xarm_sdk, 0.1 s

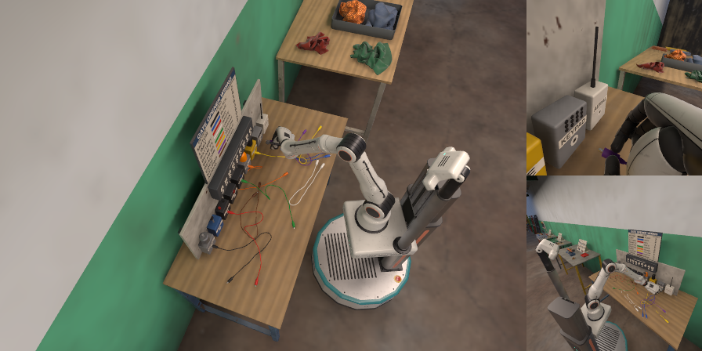R 538 -522 53, 41 -24 -88, -29 -95 13, 0, tips 25 51 155, 26 79 156, 9 64 89, -15 61 79, -32 60 72. Base. Camera 560 721 1819, 2 -50 -87, -100 5 -5
arm.set_servo_cartesian([537.8, -522.3, 53.4, 171.7, -27.4, -13.2])
arm.set_gripper_position(0)
arm.move_thumb(25.3, 50.9, 155.1)
arm.move_index(26.1, 79.0, 156.2)
arm.move_middle(9.2, 64.4, 88.6)
arm.move_ring(-14.8, 61.1, 79.0)
arm.move_little(-31.6, 59.9, 71.9)
base.move(0.0, 0.0, 0.0)

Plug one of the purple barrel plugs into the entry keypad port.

arm.set_servo_cartesian([550.5, -528.6, 42.2, 171.5, -27.5, -13.2])
arm.move_thumb(26.5, 61.6, 149.8)
arm.move_index(28.6, 67.9, 150.2)
arm.move_middle(9.2, 64.5, 88.6)
arm.move_ring(-14.2, 61.6, 79.4)
arm.move_little(-31.0, 59.9, 71.9)
